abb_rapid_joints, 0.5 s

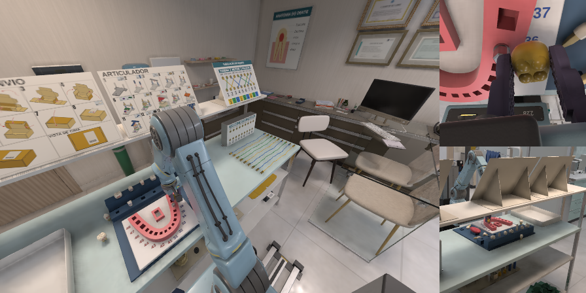R joints 2 29 -1 119 -9 39 -22, 491 -20 93, -2 0 -100, 16 -99 0, 30. Torso joints 509. Base. Camera 5 124 696, 61 -57 -56, -68 -73 0
MoveAbsJ [1.9,28.7,-1.0,118.9,-9.4,39.0,-22.5], vmax, fine, tool0;
g_MoveTo 29.6;
Set_torso [509.1];
Set_base [0.0,0.0,0.0];

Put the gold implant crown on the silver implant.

MoveAbsJ [-6.4,28.7,-7.3,119.8,-3.0,39.3,0.2], vmax, fine, tool0;
g_MoveTo 0.0;
Set_base [0.0,-0.1,0.0];
